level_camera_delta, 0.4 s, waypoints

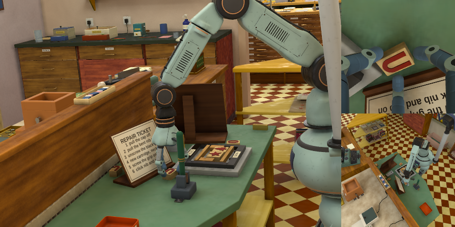R -53 619 1572, 0 100 0, -100 0 0, 47, tips 0 -31 147, 28 16 147, -27 16 147. Base. Camera 650, -2 26 96, 100 8 0

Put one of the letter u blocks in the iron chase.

R500504500500500500498t500503500i498499500m502499500
